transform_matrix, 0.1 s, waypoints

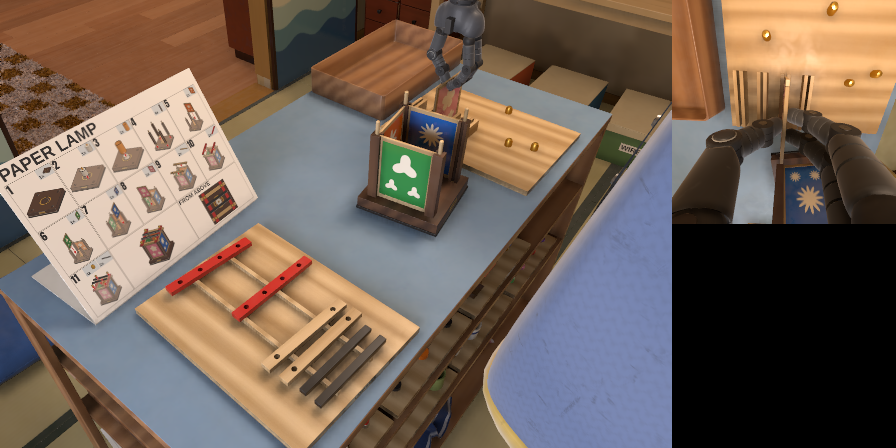R 836 -505 164, 0 0 -100, -97 -26 0, 0, tips 0 -12 177, 15 11 178, -15 11 178. Base. Camera 29 404 797, 60 -43 -68, -58 -81 0
matrix: 0.257 -0.967 -0.003 0.836 -0.967 -0.257 0.001 -0.505 -0.002 0.003 -1.000 0.164; gripper: 0.000; thumb: 0.000 -0.012 0.177; index: 0.015 0.011 0.178; middle: -0.015 0.011 0.178
base: 0.000 0.000 0.000

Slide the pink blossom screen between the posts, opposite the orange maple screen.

matrix: 0.254 -0.967 0.003 0.836 -0.967 -0.254 -0.002 -0.506 0.002 -0.002 -1.000 0.164; thumb: 0.000 0.015 0.161; index: 0.015 -0.007 0.168; middle: -0.015 -0.011 0.168
